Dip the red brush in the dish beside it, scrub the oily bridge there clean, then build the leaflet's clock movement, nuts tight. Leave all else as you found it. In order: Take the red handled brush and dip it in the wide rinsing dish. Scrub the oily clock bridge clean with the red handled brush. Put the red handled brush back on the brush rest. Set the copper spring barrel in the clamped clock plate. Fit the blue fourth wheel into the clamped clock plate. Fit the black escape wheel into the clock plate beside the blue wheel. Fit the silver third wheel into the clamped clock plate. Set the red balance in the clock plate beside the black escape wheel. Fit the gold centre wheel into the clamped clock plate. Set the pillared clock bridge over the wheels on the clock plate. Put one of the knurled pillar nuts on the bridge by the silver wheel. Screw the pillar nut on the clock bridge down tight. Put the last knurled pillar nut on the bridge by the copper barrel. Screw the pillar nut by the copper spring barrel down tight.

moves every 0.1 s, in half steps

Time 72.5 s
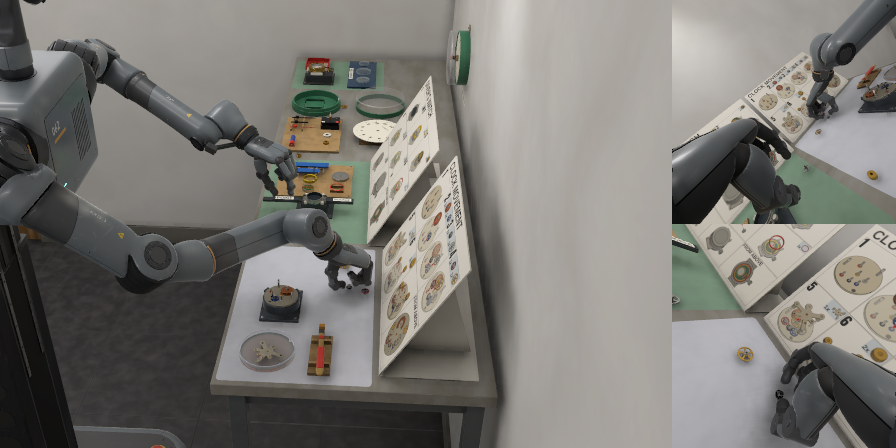C533 R512770601500600500593500537010t518528607i526565608m506544575r487541567e419707537 L472744664533593483417537542022t516480624i526428625m506456575r487459566e357684715

R500520500
R499514499
R499508499
hold
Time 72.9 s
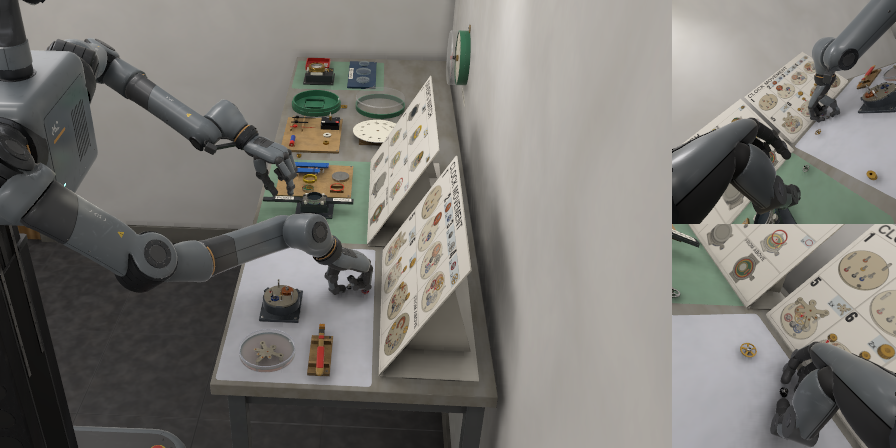C533 R512772601500600500593500537010t518528607i526565608m506544575r487541567e419707539 L471743664533593483417537542022t516480624i526428625m506456575r487459566e357684715

Ri500501501
hold
Rt499499501
hold
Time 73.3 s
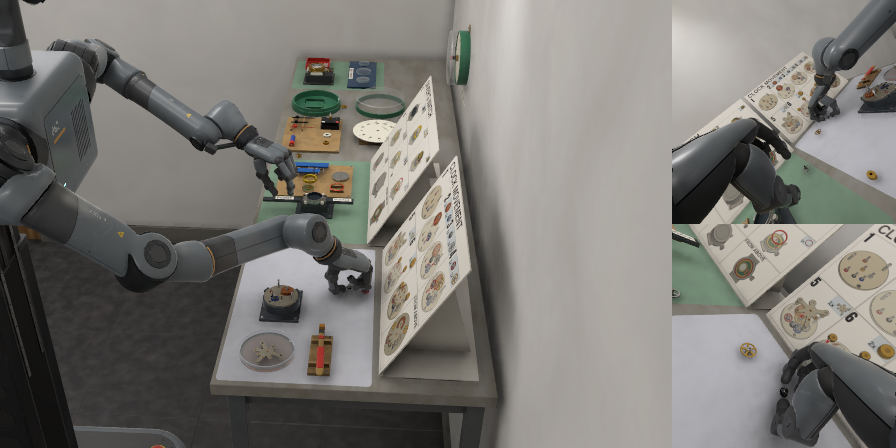C533 R512772601500600500593500537010t517528607i526565609m506544575r487541567e419708539 L471743664533593483417537542022t516480624i526428625m506456575r487459566e357684715

hold
R501500499t500504501i500496501
R501496499
R501496499t500504500i499495500
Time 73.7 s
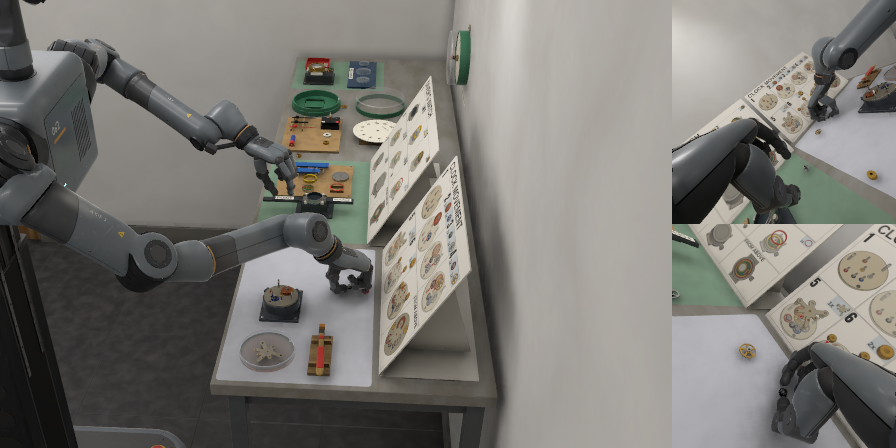C533 R512771601500600500593500537005t517531608i525561610m506544575r487541567e419707539 L472744664533593483417537542022t516480624i526428625m506456575r487459566e357684715

Ri499494500
Rt500502500i500494500
Rt500502500i499494500
Rt500498500i500499499
